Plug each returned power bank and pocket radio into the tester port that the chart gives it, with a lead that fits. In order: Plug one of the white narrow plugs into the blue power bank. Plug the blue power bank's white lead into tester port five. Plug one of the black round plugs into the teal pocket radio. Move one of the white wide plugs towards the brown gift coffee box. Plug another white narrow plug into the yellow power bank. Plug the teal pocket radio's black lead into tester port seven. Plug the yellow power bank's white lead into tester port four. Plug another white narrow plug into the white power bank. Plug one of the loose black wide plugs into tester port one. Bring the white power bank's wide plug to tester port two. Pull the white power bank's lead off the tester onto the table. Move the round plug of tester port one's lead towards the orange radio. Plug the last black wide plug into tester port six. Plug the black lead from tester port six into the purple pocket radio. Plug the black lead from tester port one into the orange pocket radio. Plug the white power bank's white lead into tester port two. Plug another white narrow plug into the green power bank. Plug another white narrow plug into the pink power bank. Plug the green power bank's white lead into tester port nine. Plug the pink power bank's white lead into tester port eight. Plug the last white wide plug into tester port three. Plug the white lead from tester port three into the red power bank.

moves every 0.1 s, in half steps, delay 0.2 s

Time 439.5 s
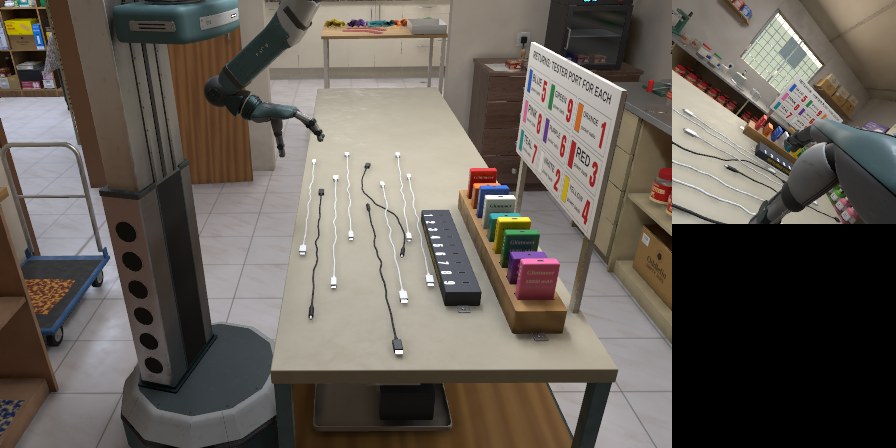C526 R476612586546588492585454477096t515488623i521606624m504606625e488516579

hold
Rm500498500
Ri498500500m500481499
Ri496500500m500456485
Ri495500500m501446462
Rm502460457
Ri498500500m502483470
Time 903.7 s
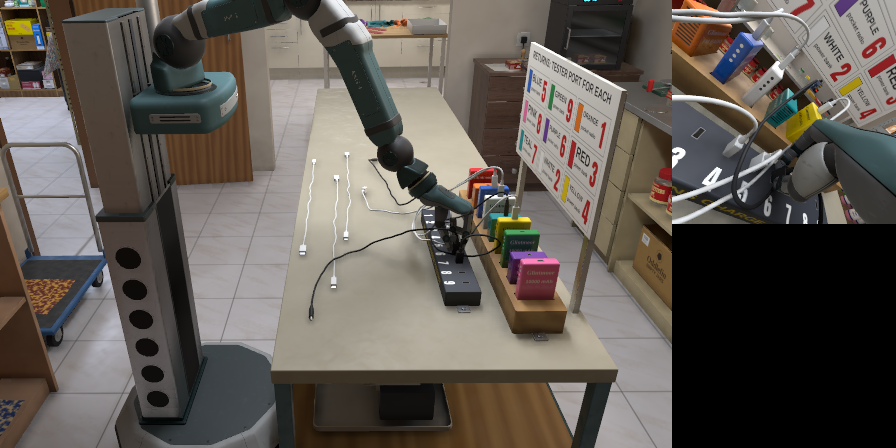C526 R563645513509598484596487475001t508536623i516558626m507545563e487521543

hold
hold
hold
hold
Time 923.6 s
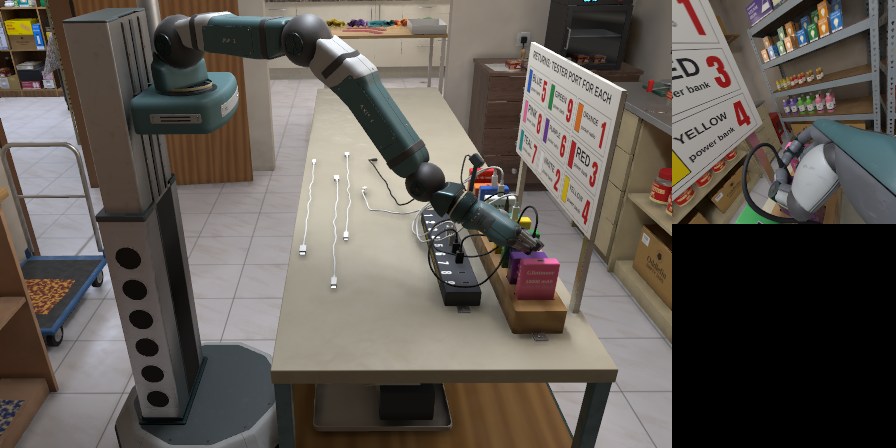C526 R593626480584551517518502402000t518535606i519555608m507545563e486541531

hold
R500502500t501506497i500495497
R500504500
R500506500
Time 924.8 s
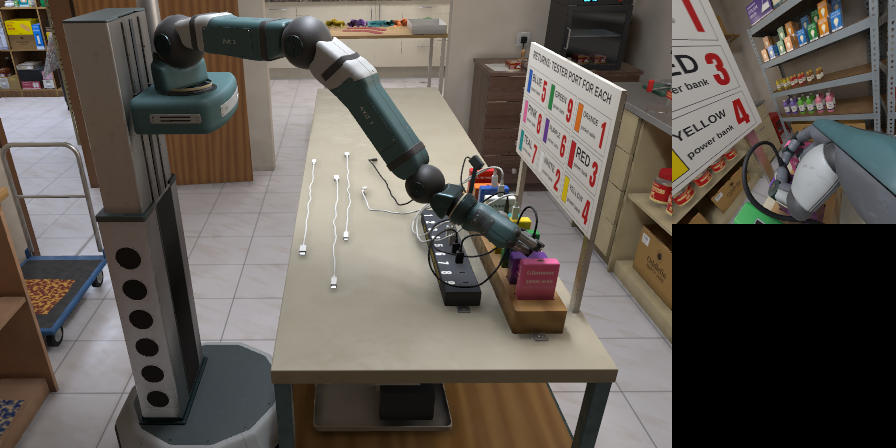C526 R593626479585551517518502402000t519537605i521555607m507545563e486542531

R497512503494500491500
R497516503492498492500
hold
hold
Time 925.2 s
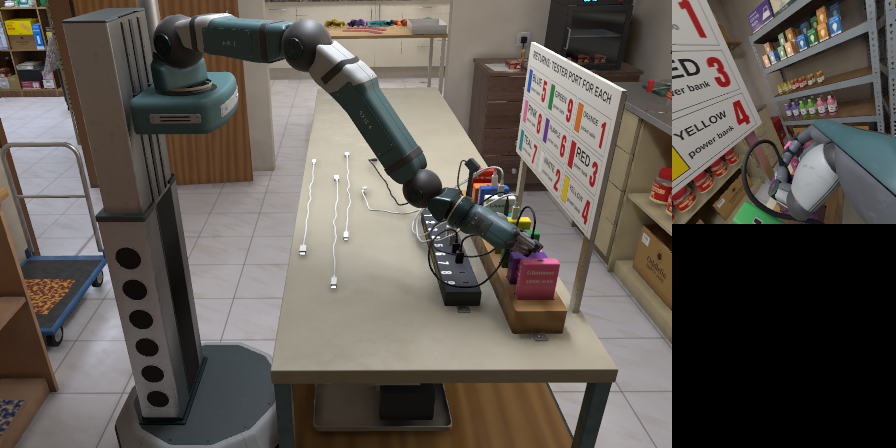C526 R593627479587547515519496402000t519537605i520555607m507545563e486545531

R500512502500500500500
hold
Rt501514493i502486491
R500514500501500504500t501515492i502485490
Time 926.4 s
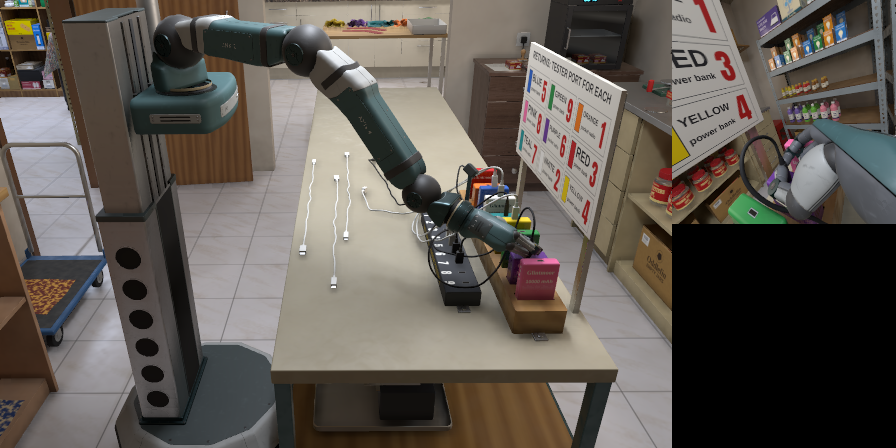C526 R593629480586550514521492402000t520537605i519555607m507545563e486546531

R499508502t500504499i501495498
R499506502t500499500i500501500
R500506502t500496502i500503500
Rt500495501i500504499
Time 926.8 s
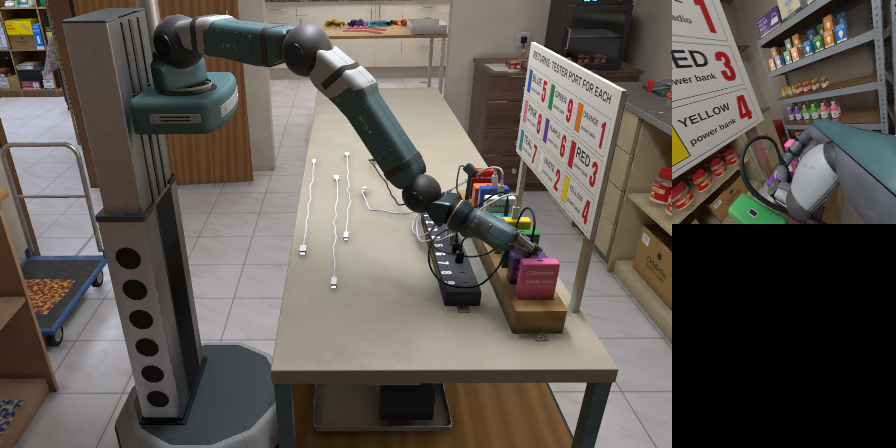C526 R593628480586550514521492402000t520537605i519556608m507545563e486546531

Rt498493499i499510500m500499505
R498496500t497491502i498511500m500498507
R487488499500502500500t497492501i498506500m500498507
R476480496t497493501i499501500m500500506
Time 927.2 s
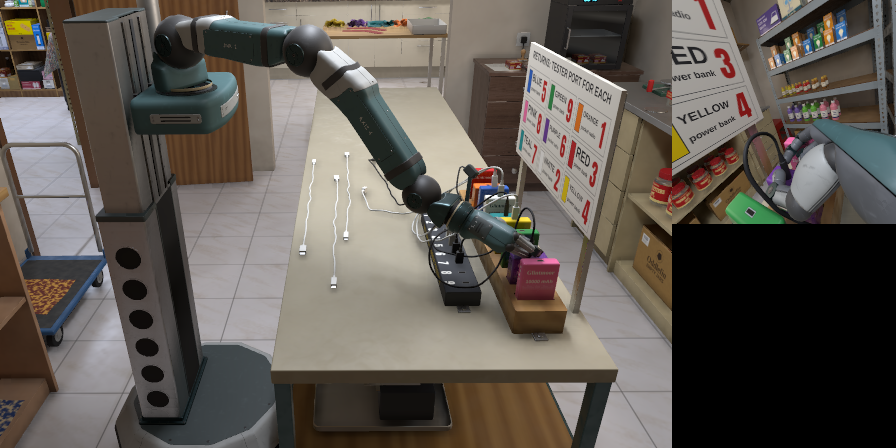C526 R593629480585550515521493402008t519531605i519564607m507544566e486546531

R470474495500502500500
R470472495500504500500t499498500m499501503
R470472495t501502500i500499500
R470470495500502500500t501504500m500500501
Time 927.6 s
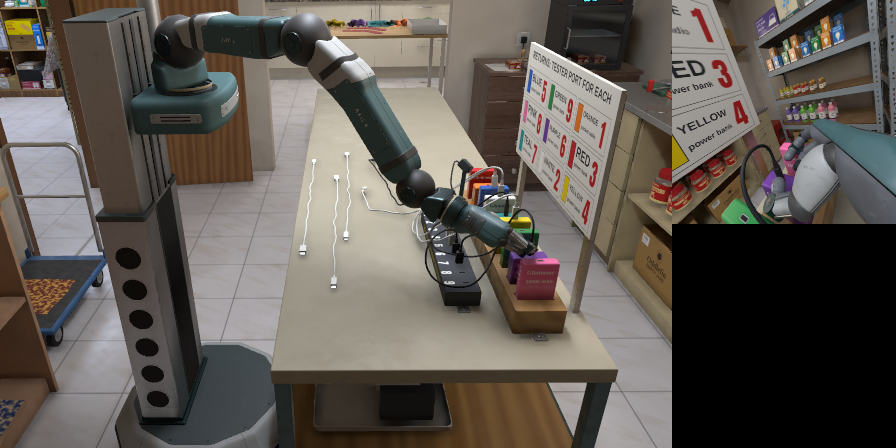C526 R588625479586550513519493402017t516523606i517567607m507543573e485537530

R466460496500504500500
R465450499
R469452500500502500500
R476460502500502500500
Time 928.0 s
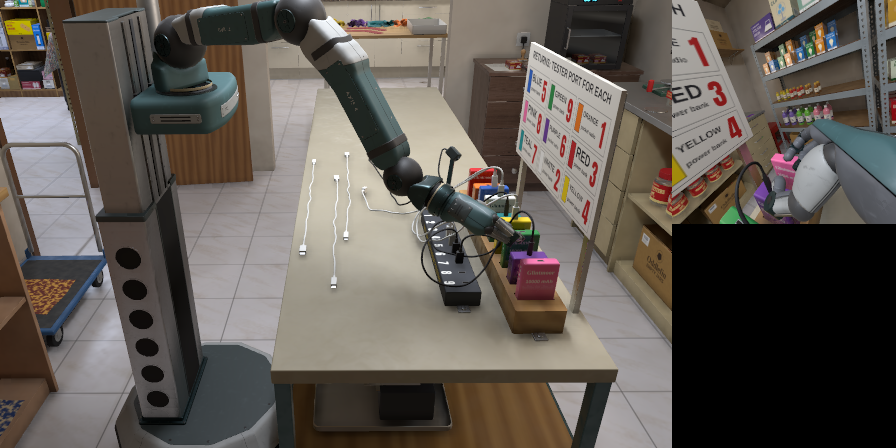C526 R581617478586550511517493402013t517527606i517567607m506543574e482525530

R488478501
hold
hold
R500500502
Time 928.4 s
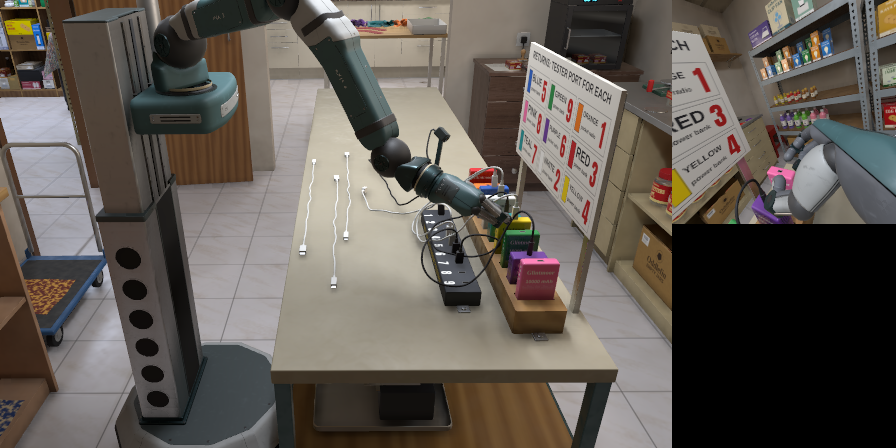C526 R576610478586550510516493401013t517527606i517567607m506543574e480519530

hold
Rt504502501i500503502m500500501
Rt525514503i499521509m499499515
Rt542532496i501547507m497528545
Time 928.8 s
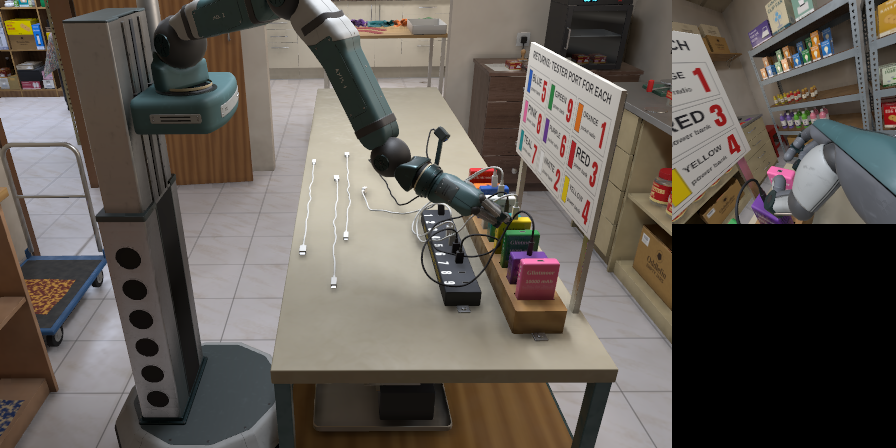C526 R576610478586550510516493402013t517527606i517567608m506543574e480519530

Rt543548482i506563492m497581544
Rt522555470i508552481m499601513
Rt496549468i508527483m501575485
Rt488530479i505509491m501531482
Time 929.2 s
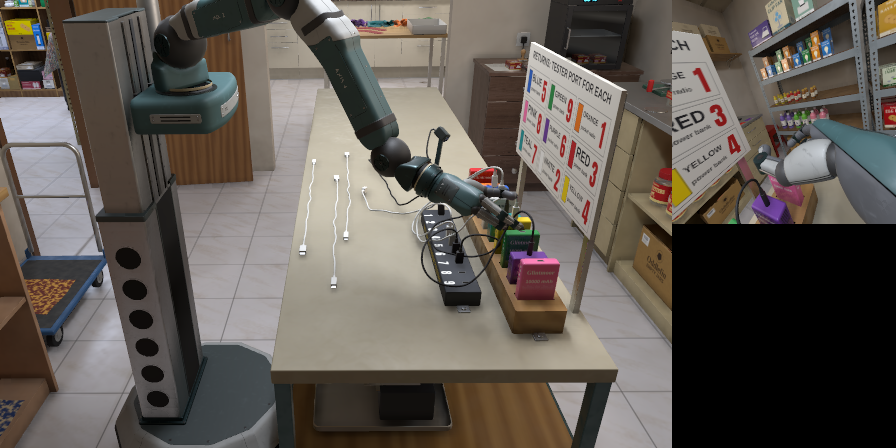C526 R576610478586550510516493402031t566565599i520626611m503596628e480519530

Rt491511492i503501499m501506495
Rt499496506i502494506m500477514
Rt494488515i502481517m500420512
Rt485482518i502475518m501398471
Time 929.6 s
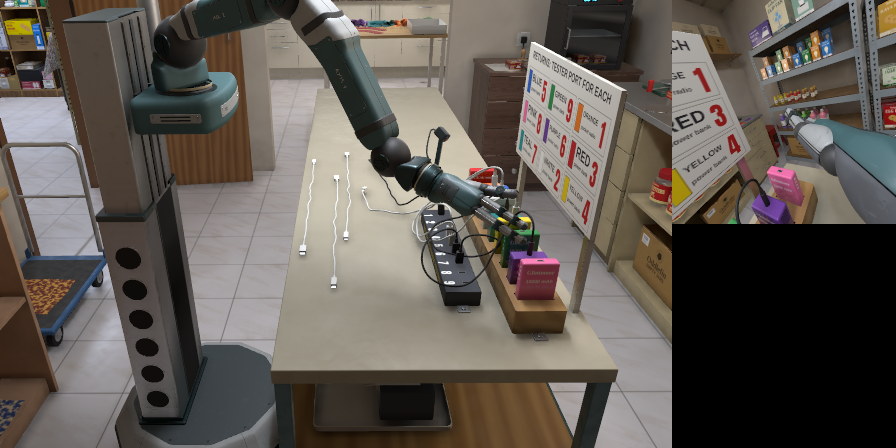C526 R576610478586550510516493402026t559603573i527642599m504646609e480519530

Rt476483513m501426443
Rt480489507i501489506m501474451
Rt490493502i500493504
Rt497497499i500494503m500500493
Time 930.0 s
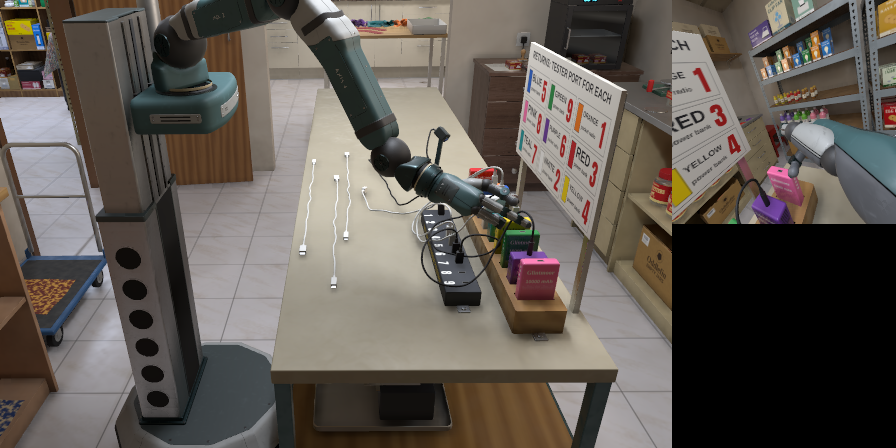C526 R576610478586550510516493402000t539584594i529616618m505539579e480519530

Rt500497500m500501494
R490496509500500502500
R471490526500498506500
R453488545498496509500
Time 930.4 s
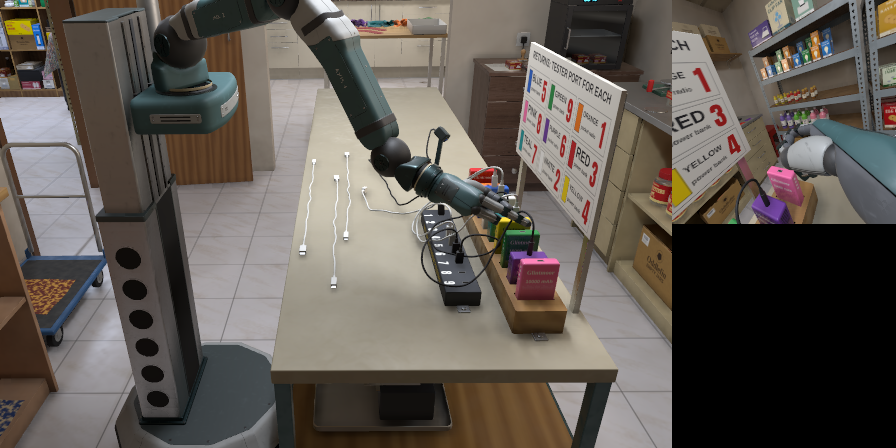C526 R576610478586550510516493402000t533579594i529610621m505540565e480518530

R439488561499494511500
R429492569499492513500
R425496572498492515500
R426496574498492515500
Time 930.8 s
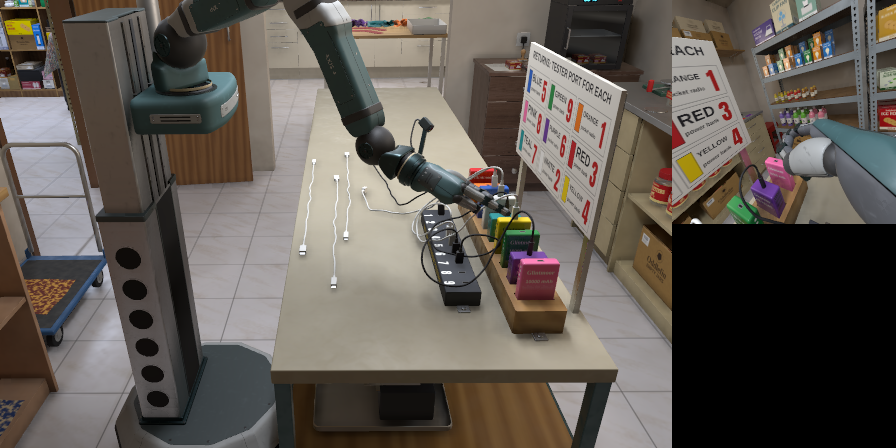C526 R565608488582556512519493402000t533578595i529610621m505540564e476506534

R424498577500490515500
R424500577500490515500
R426500576500490515500
R426502576498490515500
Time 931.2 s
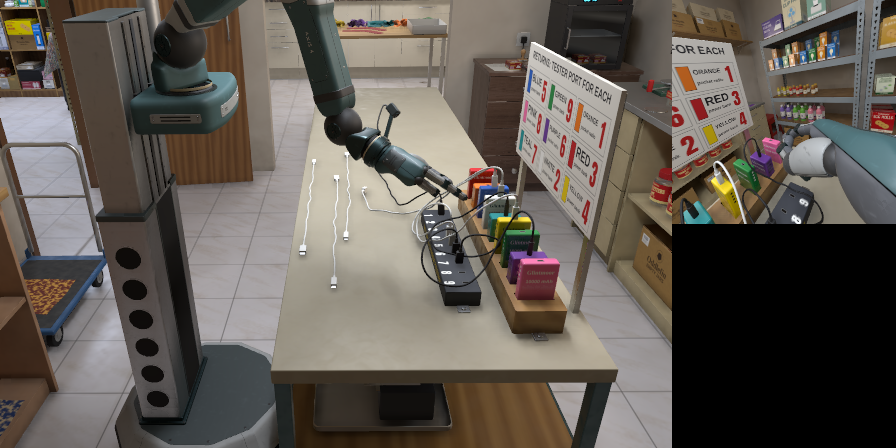C526 R548608504575564516526494404000t533578595i529610621m505540564e470495540

R424506575498488515500
R424510575499488513500
R424512575499488513500
R428514576499488513500
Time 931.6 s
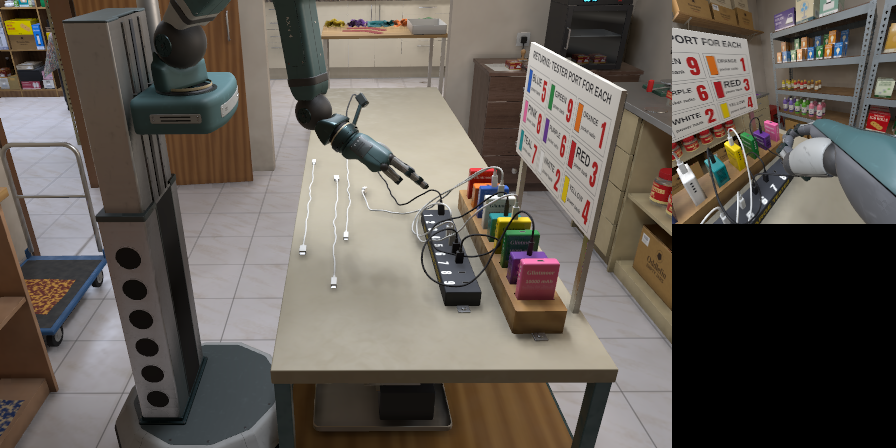C526 R531609519567572520534495406000t533578595i529610621m505540564e466488545

R436516576500484515500
R456518571498482515500
R481520563498480517500
R497516546500482515500
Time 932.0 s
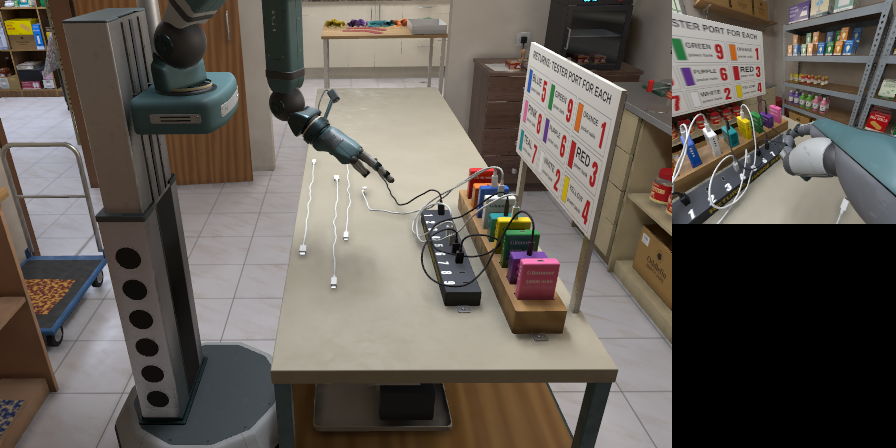C526 R515612535557578525543497410000t533578595i529610621m505540564e466486549

R502508524
hold
hold
hold
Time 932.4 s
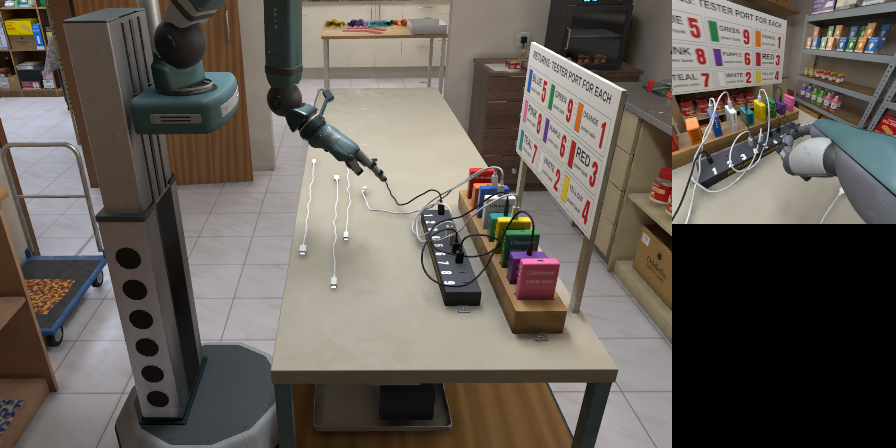C526 R514615543548583529551500414000t533578595i529610621m505540564e467485552

B500500502
B499500506
B497500513
B495500521
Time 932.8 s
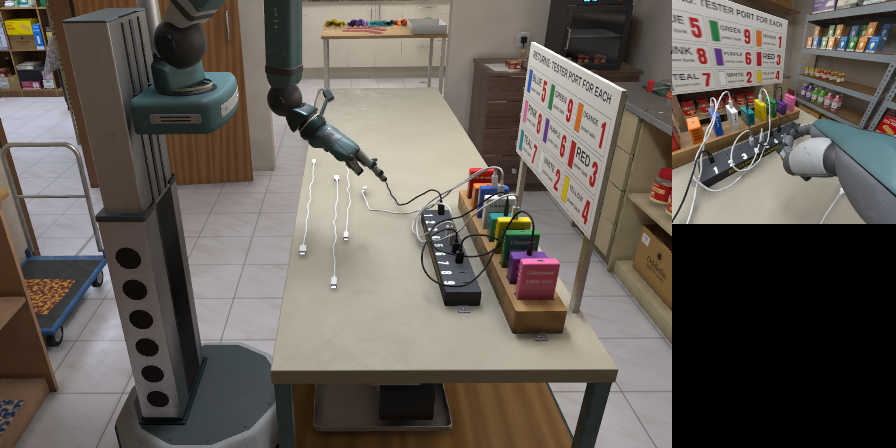C526 R514615543548583529552500414000t533578595i529610621m505540564e467485553

B494500528
B493500534
R500500502 B492500540
B490500546
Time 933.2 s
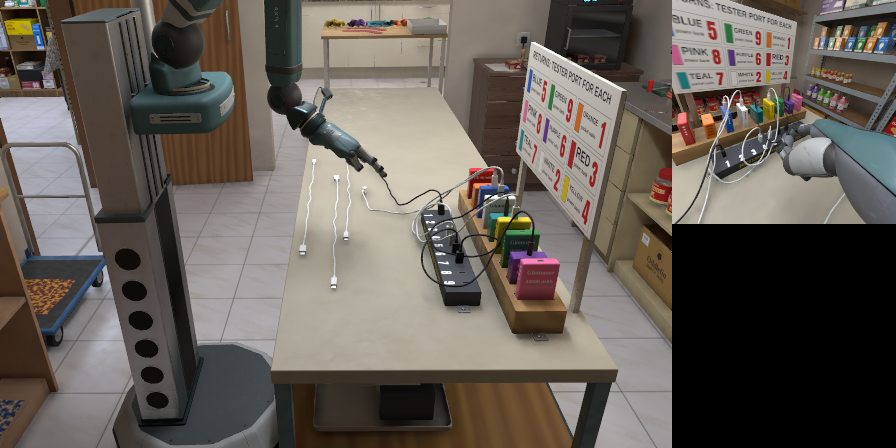C526 R514615551546582533557500418000t533578595i529610621m505540564e466485558

B489499552
B488499558
B487499562
R500500500 B486499567
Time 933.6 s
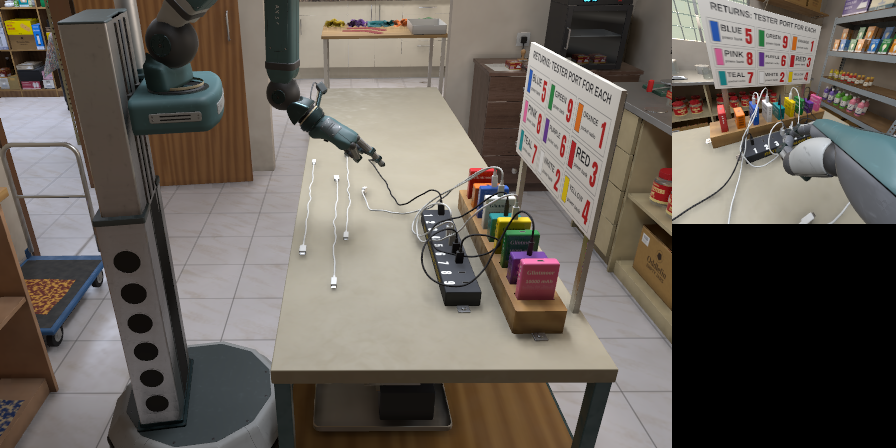C526 R512615568541582539569500427000t533578595i529610621m505540564e463485569

B485499571
B484499574
B483499577
B483499580
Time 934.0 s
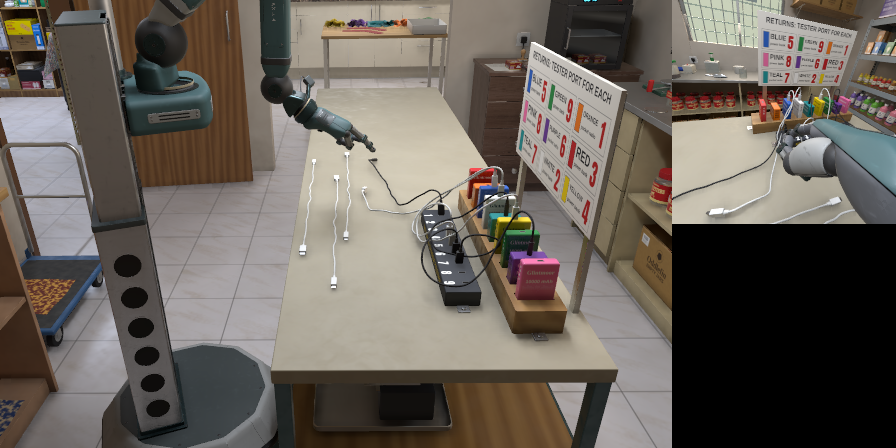C526 R504615591532582547582500443000t533578595i529610621m505540564e456485582

B483499583
B482498584
B482498585
R498498500 B482498584
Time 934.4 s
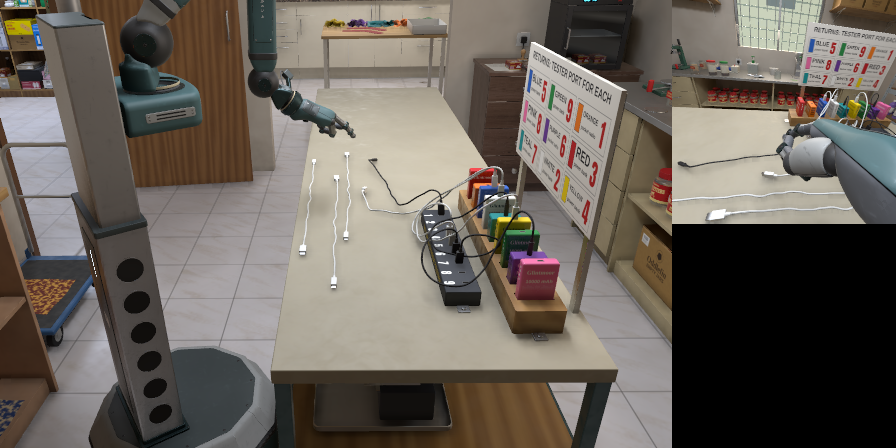C526 R490615616520582553594500465000t533578595i529610621m505540564e445485595

B482498584
B482498583
B483498581
B484498579
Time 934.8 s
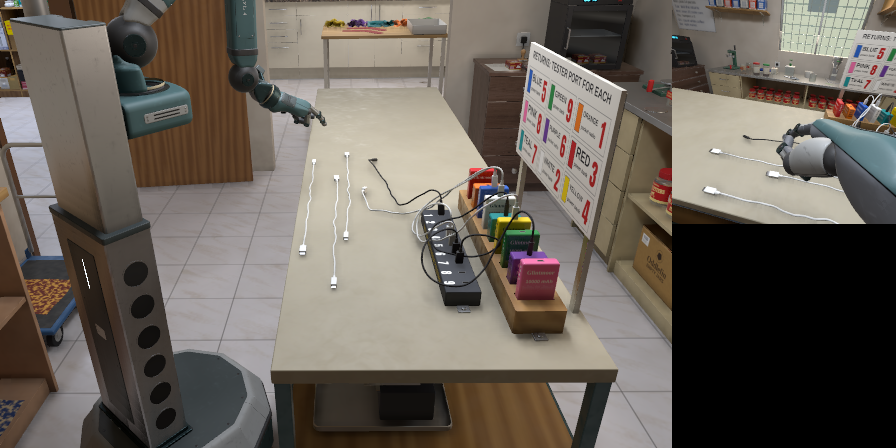C526 R468615637505582556599500490000t533578595i529610621m505540564e430485606

B484498576
B484498573
B485499569
B486499565
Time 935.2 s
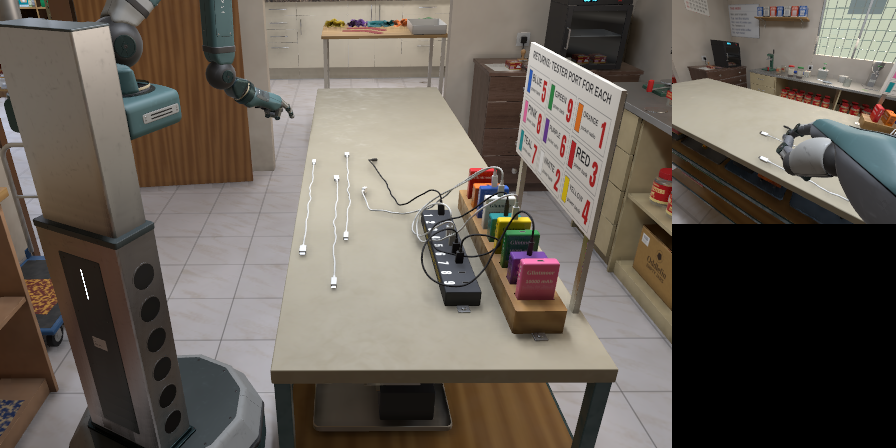C526 R444615651492582556599501514000t533578595i529610621m505540564e415485612

B487499562
B489499557
R500500500 B490499551
B491499545
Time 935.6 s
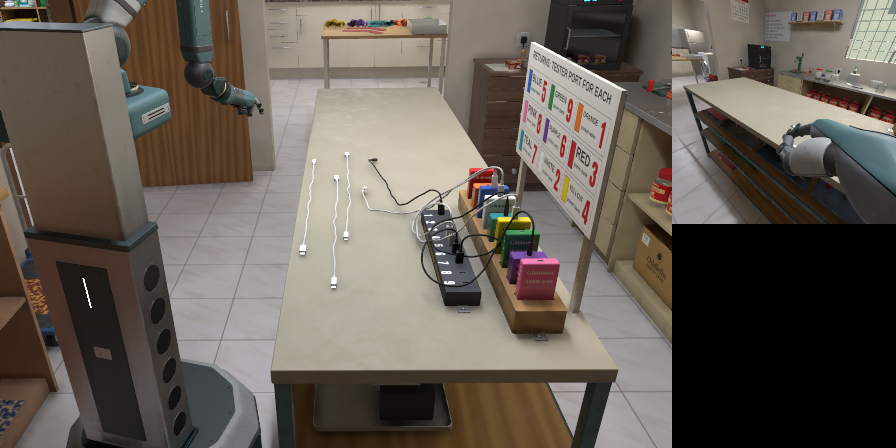C526 R422615658481582553595500533000t533578595i529610621m505540564e402485614

R502500500 B492499539
B493499533
B494499526
B496499519
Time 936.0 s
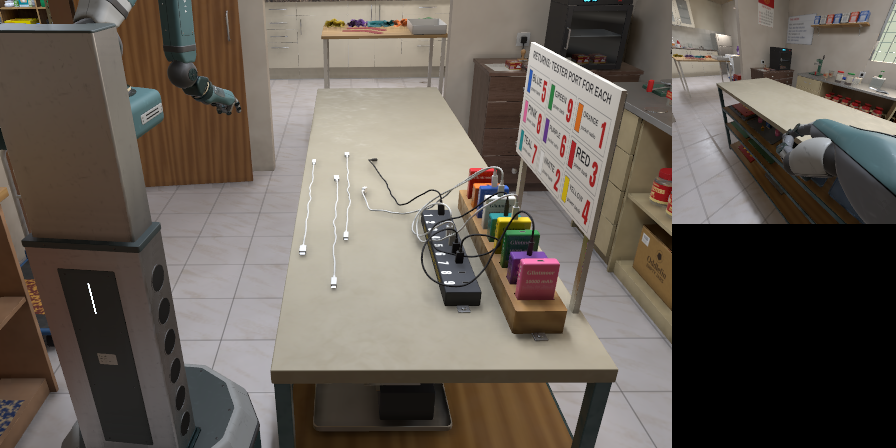C526 R408614660475582551590500544000t533578595i529610621m505540564e393485614

B498499512
R502502501
B505499502
B514499501
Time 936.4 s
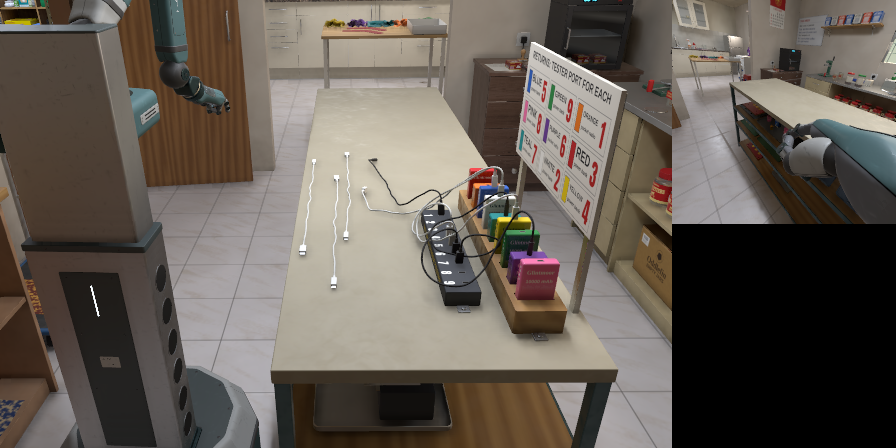C526 R402615661472582549587500549000t533578595i529610621m505540564e391485614

B524499503
B534500506
B544500508
B552500506
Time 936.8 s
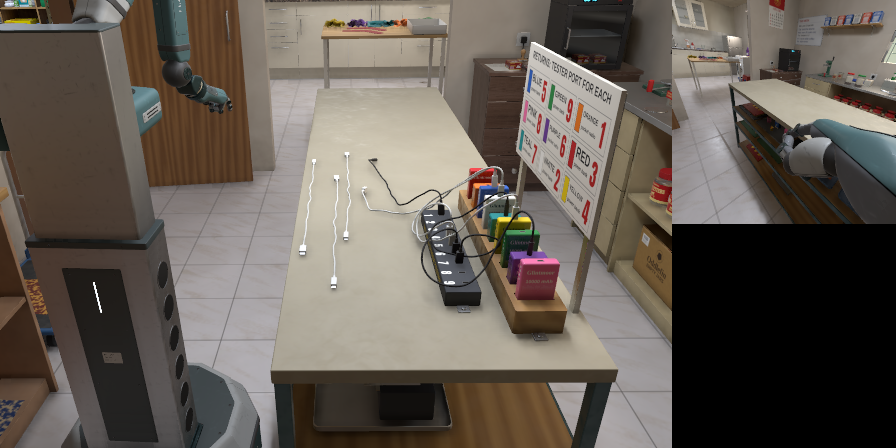C526 R404615667473582550588500548000t533578595i529610621m505540564e392485623

B558500505
B563501505
B566501505
B568501504
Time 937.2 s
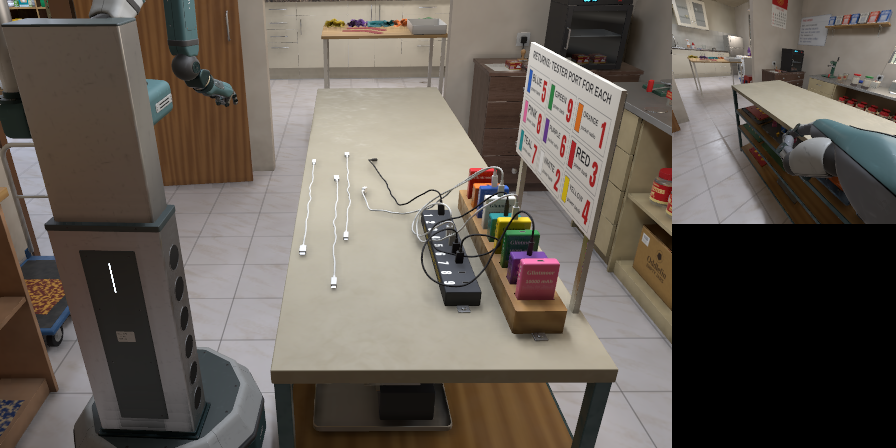C526 R405615691473582549588500548000t533578595i529610621m505540564e393485647

B568501503
B566501502
B562501501
B557501501
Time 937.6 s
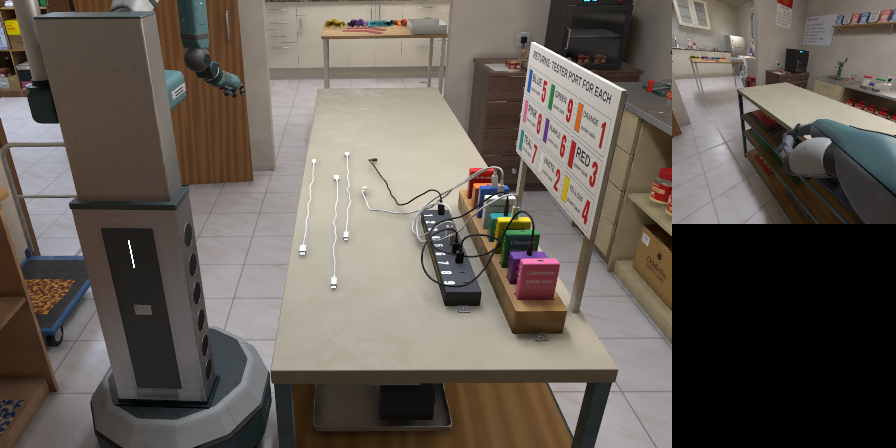C526 R405615720472583549587500548000t533578595i529610621m505540564e394485677

B550501500
B542501499
B533501498
B523501498
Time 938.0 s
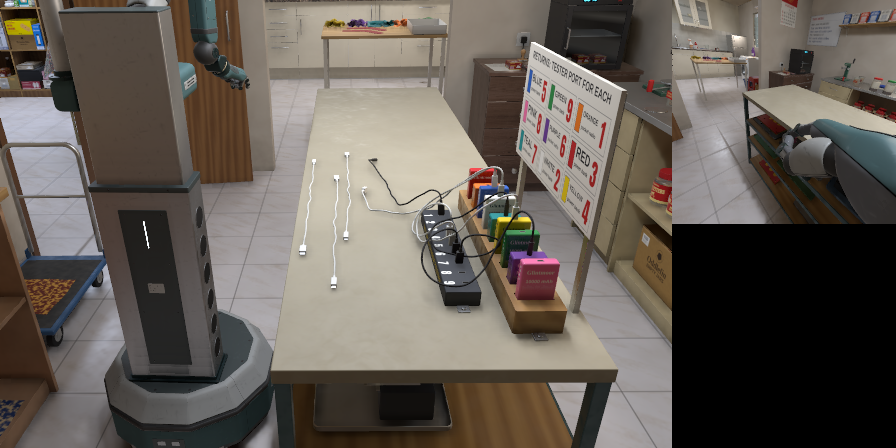C526 R406615744472583549587500549000t533578595i529610621m505540564e395485699

B512501498
B504501497
B501501492
B502501486
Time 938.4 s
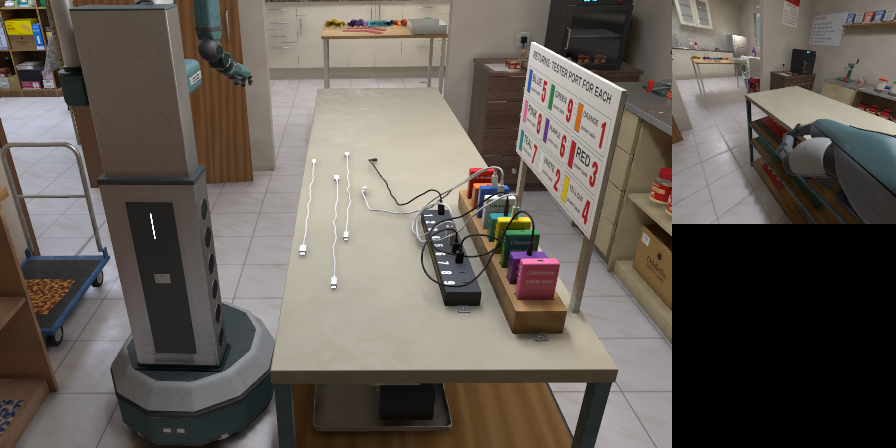C526 R406615753472583549587500549000t533578595i529610621m505540564e395485705

B504501479
R502500501500500500500 B505501472
B507501465
B508501458
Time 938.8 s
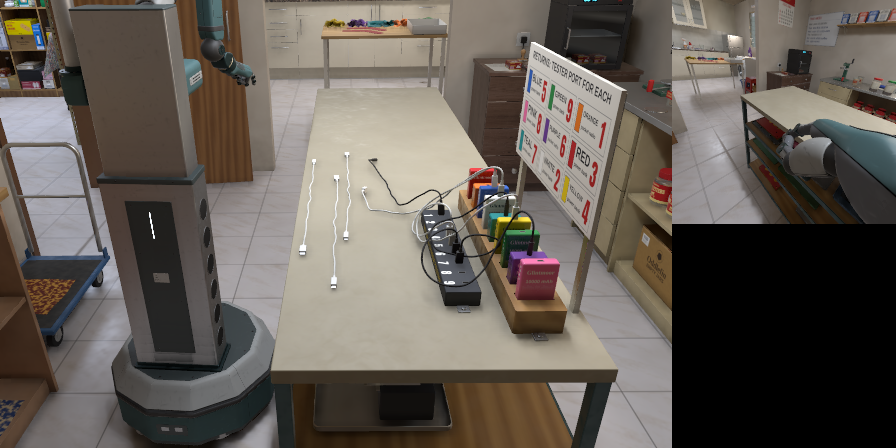C526 R412615752475583550589500545000t533578595i529610621m505540564e399485705

B509500452
B510500446
B512500441
B513500436
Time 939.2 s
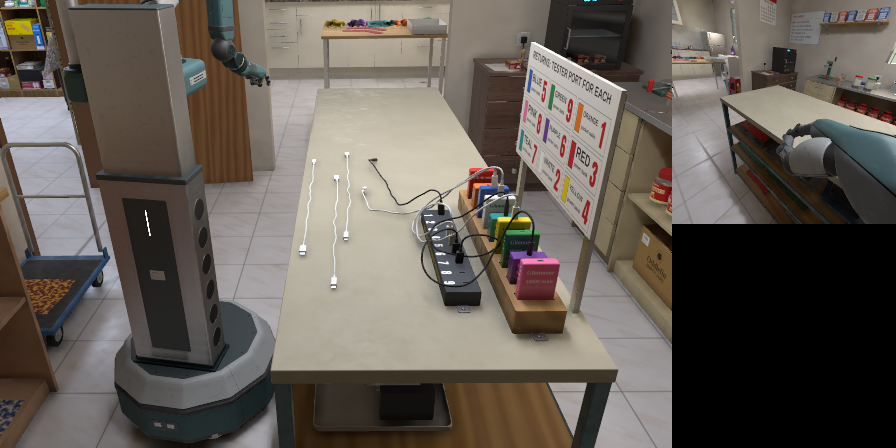C526 R427615749481583553595500533000t533578595i529610621m505540564e409485704

R502500500 B514500430
B515500426
B515500422
R500500500500500500500 B516500418
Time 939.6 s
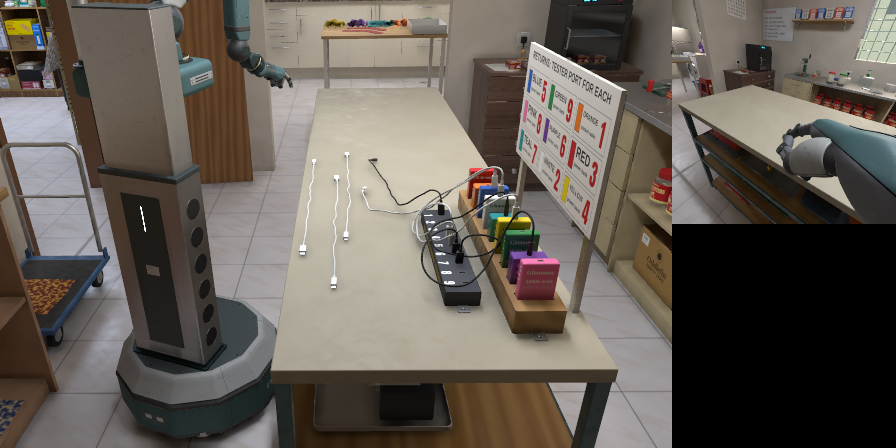C526 R448615742492583556599500514000t533578595i529610621m505540564e422485701

R500500498 B517499415
B517499412
B517499411
B517499411
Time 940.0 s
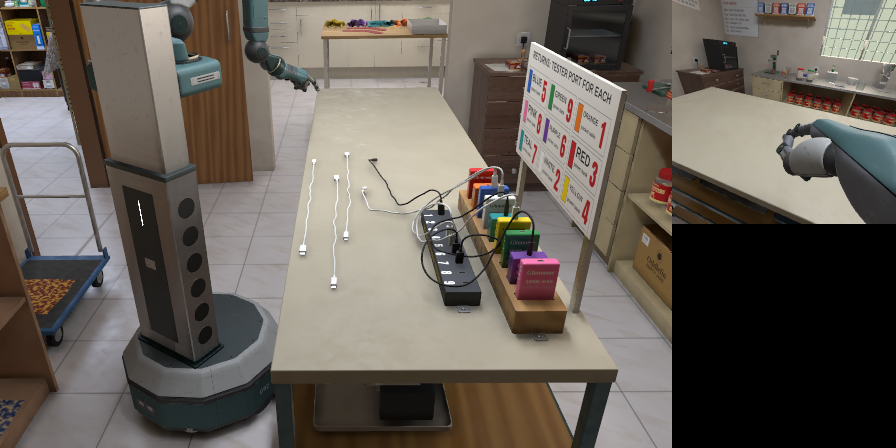C526 R471615728505583556600500490000t533578595i529610621m505540564e437485694

B518499410
B518499411
B517499411
B517499413
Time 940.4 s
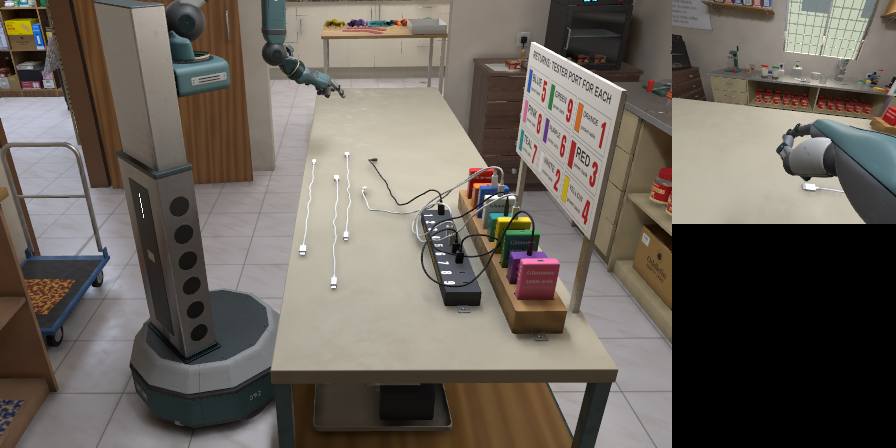C526 R492615707519583553594500466000t533578595i529610621m505540564e451485683

B517499416
B516499419
B515499421
B515499426
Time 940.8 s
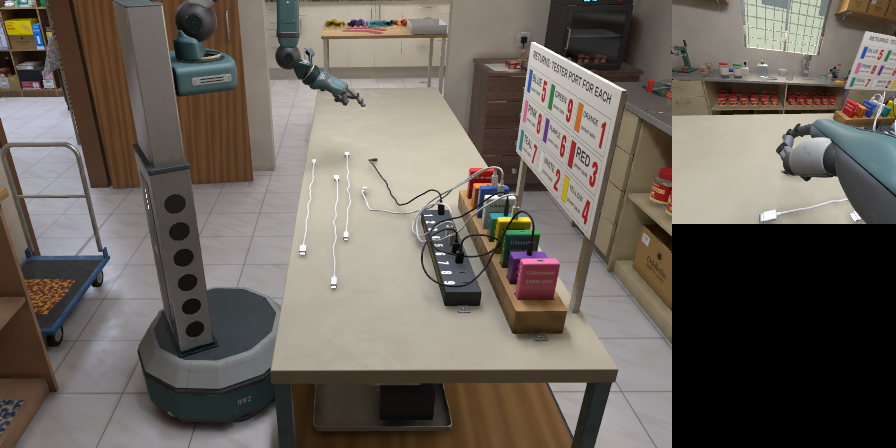C526 R507615682532583547583500444000t533578595i529610621m505540564e461485669

B514499431
B513499436
R500500500 B511499442
B510499448
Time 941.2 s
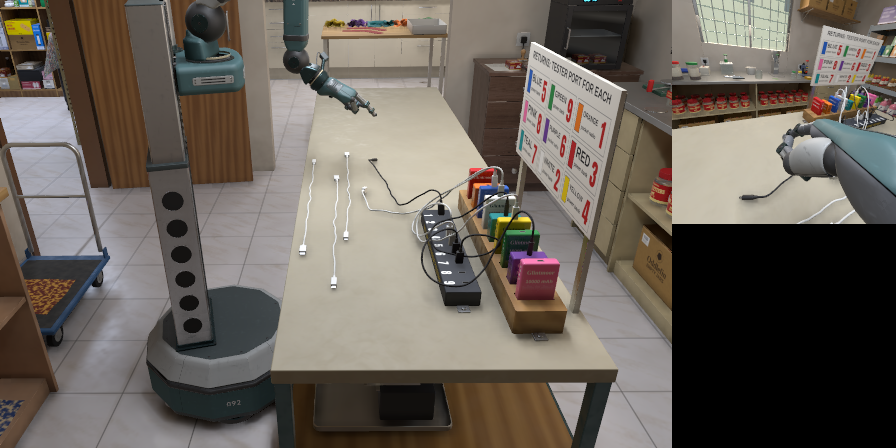C526 R514615658541583539569500428000t533578595i529610621m505540564e466485656

B509499456
B508500462
R500500502 B507500469
B505500476
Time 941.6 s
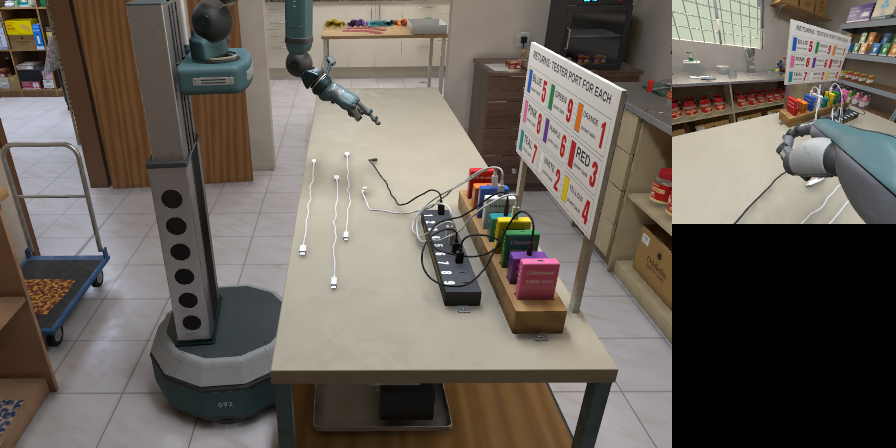C526 R516615641546583533558500418000t533578595i529610621m505540564e468485647

B504500483
B502500490
hold
hold
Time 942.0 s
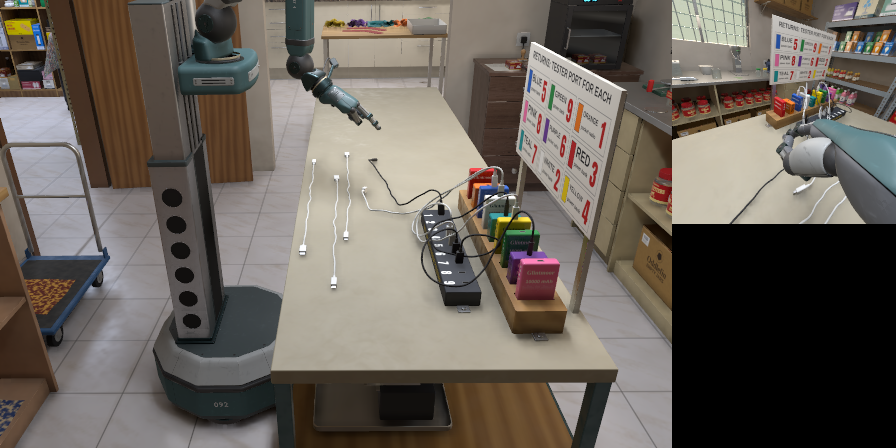C526 R516615634548582530552500415000t533578595i529610621m505540564e469485643

hold
hold
hold
hold
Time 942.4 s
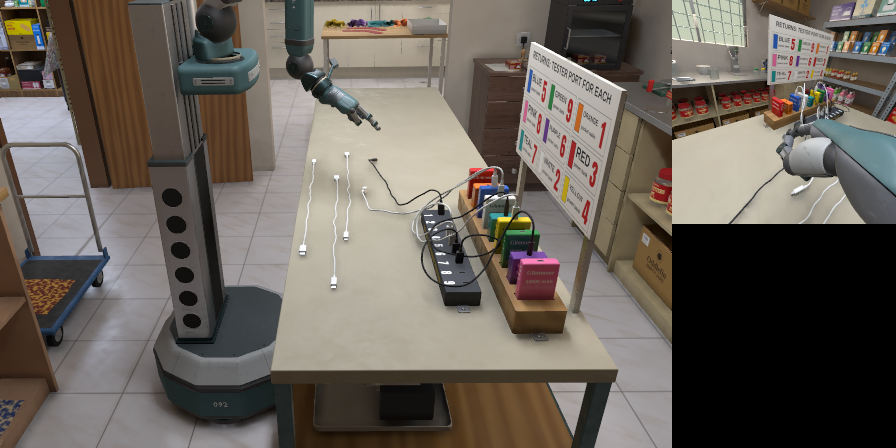C526 R516615633548582530552500415000t533578595i529610621m505540564e469485643

hold
Rt500497504i499500500
Rt498479520i495499501m500500503
Rt492451531i491497502m501501505
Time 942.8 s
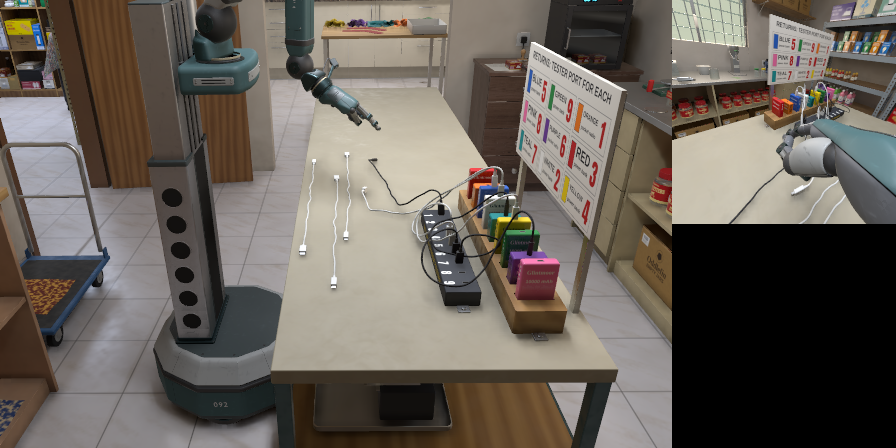C526 R516615633548582530552500415000t533577595i529610621m505540564e469485643

Rt487427524i489496502m501503508
Rt487439510m501502506
Rt489457498i495498501m500502505
Rm500501503
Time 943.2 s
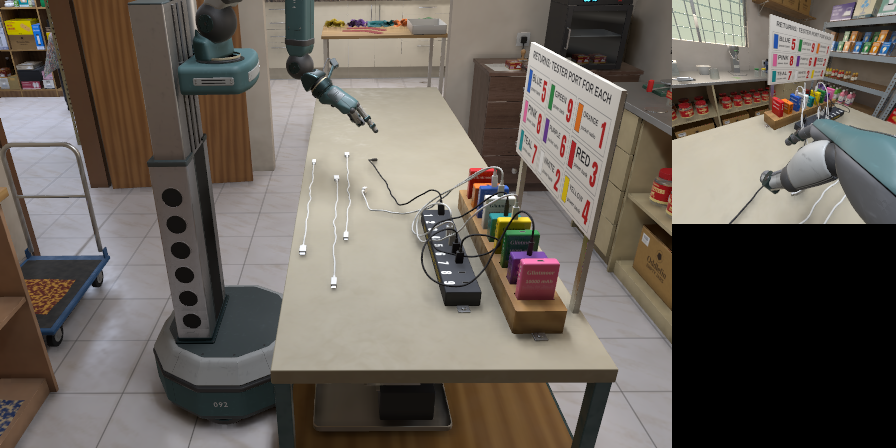C526 R516615633548582530552500415049t522510627i517606623m506542571e469485643

Rt496489497
Rt499495499
hold
R502508510499496502500t500515501i500490501
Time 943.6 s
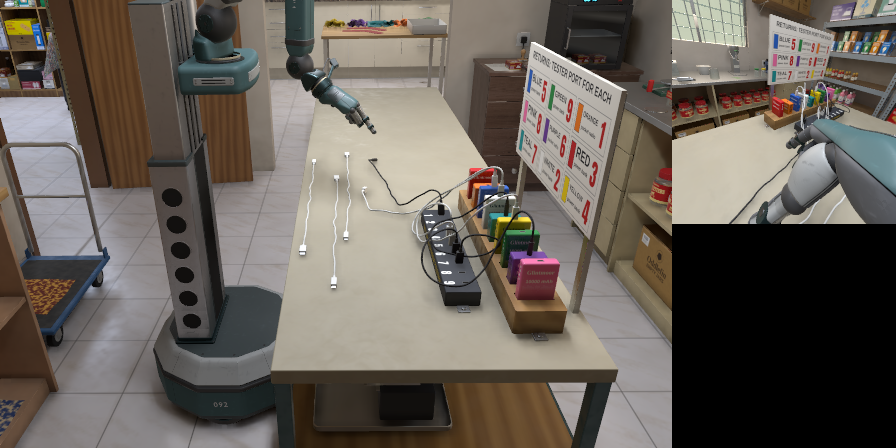C526 R516615633548582530552500415070t515489623i515604624m506543574e469485643

R510526531495486505500t500517500i500487501
R517546551494476508500t500514498i500488499
R523558568492470508500t500509492i500489490
R525564576490466511500t501511484i501488482
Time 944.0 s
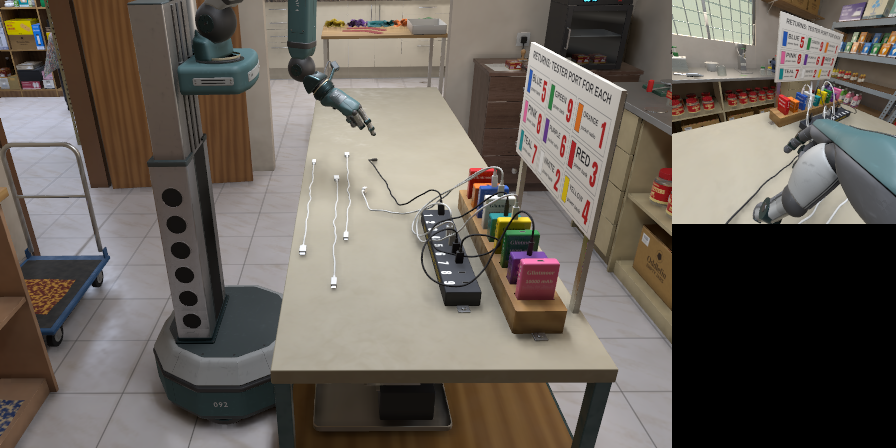C526 R518620639542585531560500420048t516504623i515591625m506543574e474489645

R524566579488464511500t500509486i501490485
R524566579490464509500t500511490i501491492
R523564577490466509500t500511496i501490498
R521556569492470508500t501510499i501489500
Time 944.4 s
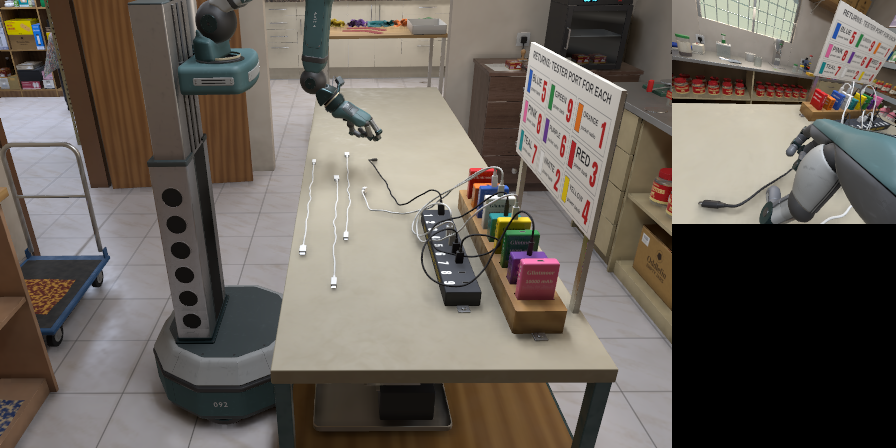C526 R523635655527590533579499438027t516517608i516576608m506543574e485501653

R516544556493476506500t500501499i500498499
R510530541495484503500t500496500i500498500
R505514521499492502500t501504500
Rt500503499i501492498m500500498
